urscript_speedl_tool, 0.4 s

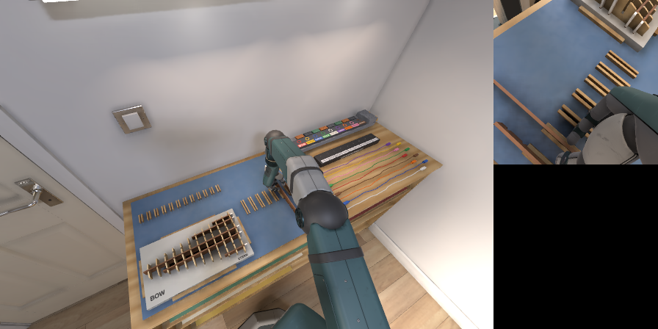R 146 691 481, 56 82 11, -70 55 -46, 5, tips 15 32 125, 16 61 125, 7 43 74. Base. Head 52 49. Camera 1562, 0 75 66, 100 0 0

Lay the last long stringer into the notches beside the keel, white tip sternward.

speedl(in_tool([-0.005, 0.011, 0.018, 0.00, 0.00, 0.00]), a=5)
rq_move(255)
set_thumb([0.000, 0.015, 0.000])
set_index([0.002, -0.012, 0.001])
set_middle([0.000, 0.000, 0.000])
set_base([0.000, 0.000, 0.000])
set_head([0.00, 0.00])
